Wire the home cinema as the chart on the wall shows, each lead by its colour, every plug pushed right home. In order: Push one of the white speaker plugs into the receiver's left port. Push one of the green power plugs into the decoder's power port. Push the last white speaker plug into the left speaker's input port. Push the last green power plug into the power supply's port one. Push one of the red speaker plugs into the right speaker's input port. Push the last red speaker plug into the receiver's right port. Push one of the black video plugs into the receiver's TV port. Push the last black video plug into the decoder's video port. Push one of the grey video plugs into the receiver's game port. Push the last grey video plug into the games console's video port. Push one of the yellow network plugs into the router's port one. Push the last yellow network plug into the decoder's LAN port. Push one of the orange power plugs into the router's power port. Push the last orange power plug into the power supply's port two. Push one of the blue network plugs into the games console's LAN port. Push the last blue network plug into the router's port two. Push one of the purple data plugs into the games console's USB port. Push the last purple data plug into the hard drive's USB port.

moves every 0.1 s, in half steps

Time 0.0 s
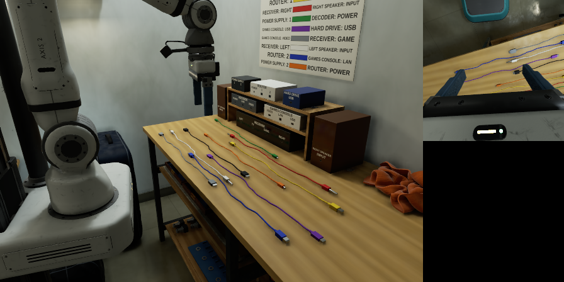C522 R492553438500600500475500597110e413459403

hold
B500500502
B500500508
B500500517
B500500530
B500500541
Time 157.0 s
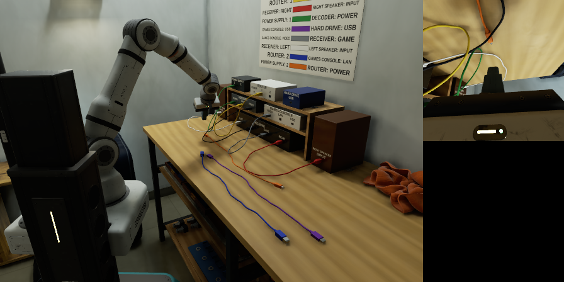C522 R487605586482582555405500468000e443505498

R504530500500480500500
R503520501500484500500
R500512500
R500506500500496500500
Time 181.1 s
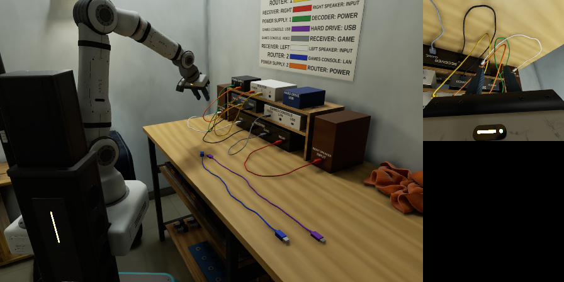C522 R489575569530581550414500552037e416490472

R481534453498484501500
R484532454498484501500
R482532455500484500500
R482534455500484500500
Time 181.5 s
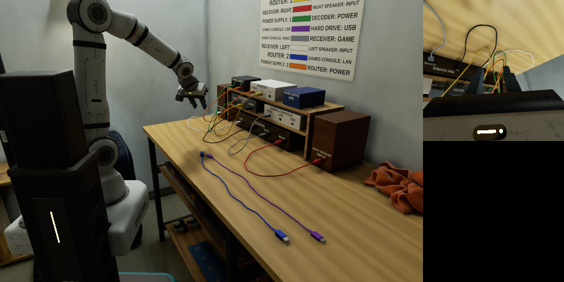C522 R484583558523581554408500540037e414490468

R481532453498484501500
R481532453498484501500
R483532453499486498500
R484534454499486498500
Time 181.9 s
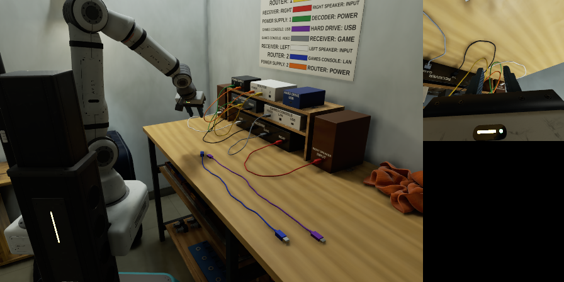C522 R481589550518581555405500531037e412489465

R482532455500484500500
R485536452498482501500
R489550436498476501500
R497562426498472501500
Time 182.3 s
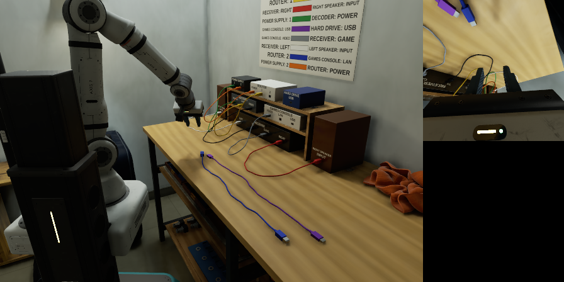C522 R477598538510582557401500517037e413489464

R516562438500472500500
R533550459499476498500
R536536478497484499500
R529524486498490501500
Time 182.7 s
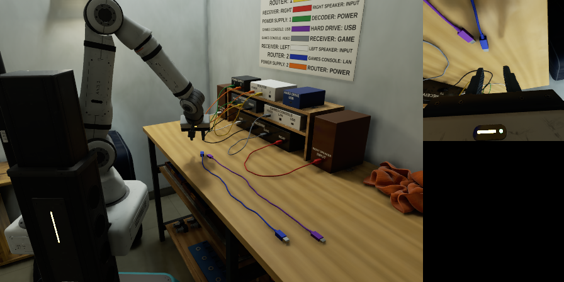C522 R482608528500582558400500500037e425491468

R517512494500494500500
R510506497500496500500
R504502500
hold
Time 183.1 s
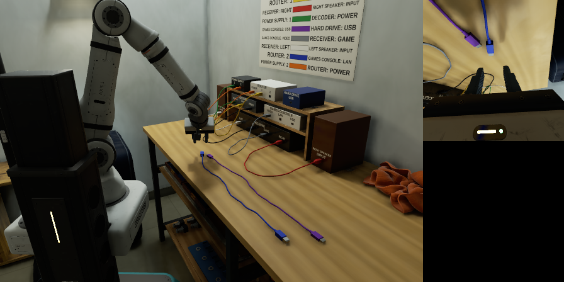C522 R485610527498582558400500497037e429492469

hold
hold
R501522506500500500494
R503544510500500500490
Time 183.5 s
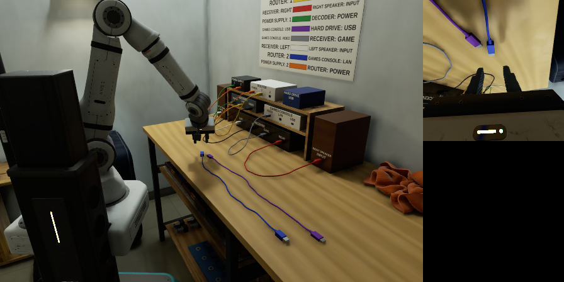C522 R485610527499582558400500497037e430493470

R504560512
R503558505499502498500
R500542496
R499524485
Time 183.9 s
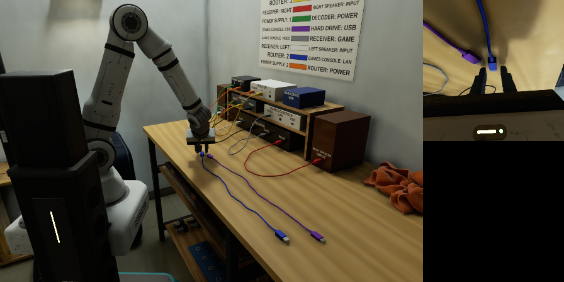C522 R486622529499582557400500498027e439496474

R500508482500500500500
R500502487
R501500493
hold
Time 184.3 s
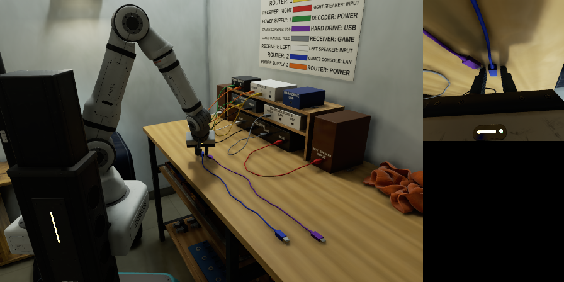C522 R486623526499582557400500498027e440496474

hold
R500500500500500500473
hold
hold
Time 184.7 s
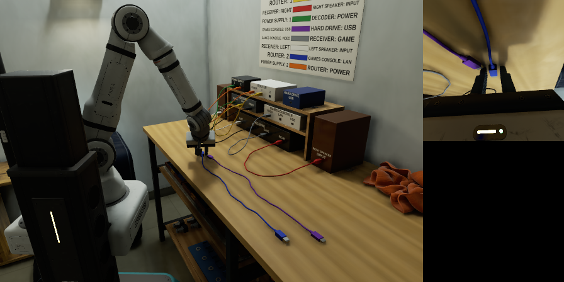C522 R486623526499582557400500498024e440496473

hold
hold
hold
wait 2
R505476502
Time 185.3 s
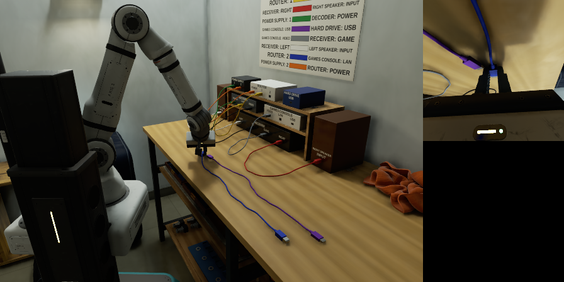C522 R486623526499582557400500498014e440496473

R512450501500504500500
R521424501500514500500
R525412501500526500500
R528406502500534500500
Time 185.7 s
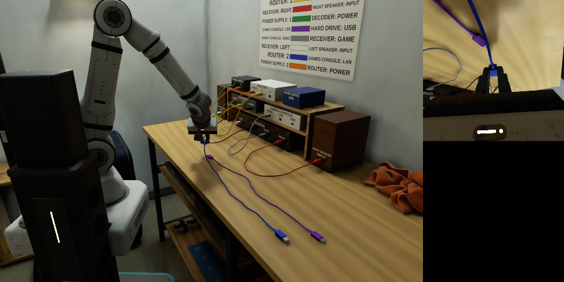C522 R489610526504582557400500507014e429492469

R530408501500538500500
R535418503500540500500
R542426504502540499500
R551440504502540499500
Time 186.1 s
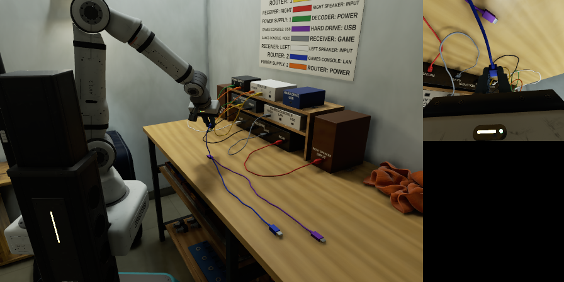C522 R498591527522582553407501537014e416490464

R562450503503540501500
R572466505501540502500
R580478505500540500500
R588490506500540500500
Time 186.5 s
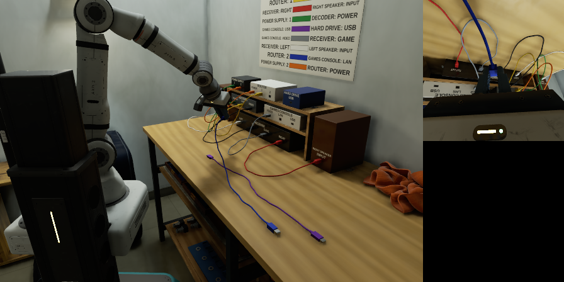C522 R510585527534582547419500559014e418490465

R594496505502540499500
R596498504502540499500
R596500504499540498500
R597500506499540498500
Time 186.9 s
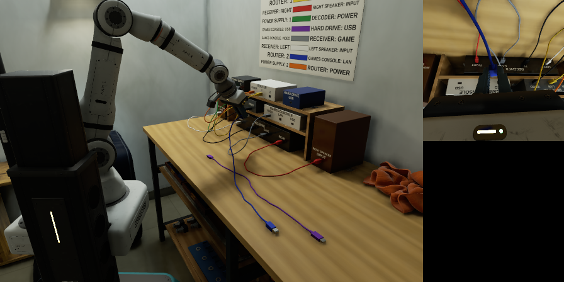C522 R532585528547582534441500581014e429492471

R597504508500538500500
R592518515502530499500
R583532524502518499500
R569536526
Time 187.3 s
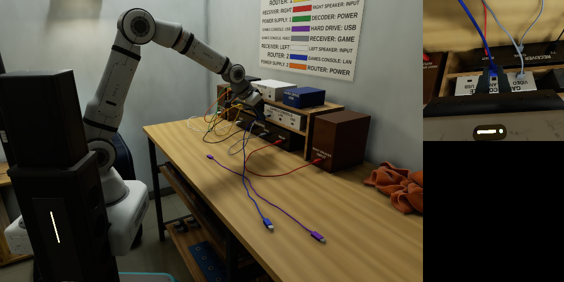C522 R548588531552582526456500590014e443498478

R552530523499502498500
R535518516
R523510511
R513504505
